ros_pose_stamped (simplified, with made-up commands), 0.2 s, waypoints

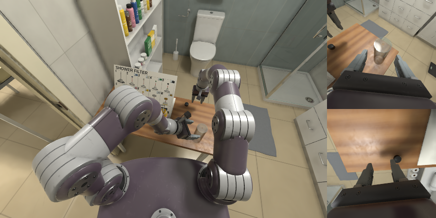R 567 -232 93, -1 0 -100, 16 99 0, 50. L 317 -162 169, 20 -76 -61, -97 -25 -1, 78. Base. Head 0 56. Camera 15 -2 816, 56 0 -83, 0 -100 0
right_pose: {position: {x: 0.5673, y: -0.2324, z: 0.0931}, orientation: {x: -0.080, y: -0.997, z: 0.001, w: 0.006}}
right_gripper: {position: 0.0496}
left_pose: {position: {x: 0.3171, y: -0.1622, z: 0.1688}, orientation: {x: 0.708, y: -0.552, z: 0.351, w: 0.266}}
left_gripper: {position: 0.0778}
base: {forward: 0.0000, left: 0.0000, turn_left: 0.000}
head: {pan: -0.002, tilt: 0.978}

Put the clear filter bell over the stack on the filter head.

right_pose: {position: {x: 0.5693, y: -0.2366, z: 0.0897}, orientation: {x: -0.072, y: -0.997, z: 0.002, w: 0.002}}
left_pose: {position: {x: 0.3169, y: -0.1621, z: 0.1689}, orientation: {x: 0.708, y: -0.552, z: 0.351, w: 0.267}}
head: {pan: -0.001, tilt: 0.976}
